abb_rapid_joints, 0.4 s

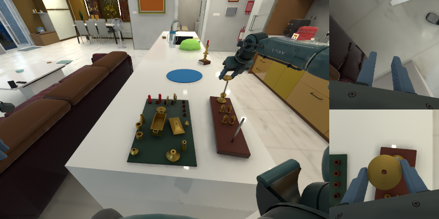R joints 116 66 -117 64 -85 62 12, 580 -571 203, 48 -12 -87, -25 -97 -1, 54. L joints 101 53 -105 78 -83 85 -51, 530 361 122, 0 1 -100, -97 -25 0, 27. Torso joints 445. Base. Head -22 38. Camera 109 -33 486, 73 -29 -62, -37 -93 0
T_ROB_R: MoveAbsJ [115.7,65.9,-117.3,64.2,-84.8,62.1,11.9], vmax, fine, tool0;
T_ROB_R: g_MoveTo 53.9;
T_ROB_L: MoveAbsJ [101.0,52.9,-105.4,78.5,-82.6,85.2,-51.1], vmax, fine, tool0;
T_ROB_L: g_MoveTo 26.6;
Set_torso [445.1];
Set_base [0.0,0.0,0.0];
Set_head [-21.9,38.1];

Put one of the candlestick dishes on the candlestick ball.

T_ROB_R: MoveAbsJ [112.3,62.4,-116.8,55.1,-83.4,61.0,12.0], vmax, fine, tool0;
T_ROB_R: g_MoveTo 44.2;
T_ROB_L: MoveAbsJ [100.9,53.0,-105.4,78.5,-82.6,85.2,-51.1], vmax, fine, tool0;
Set_base [0.0,0.1,0.0];
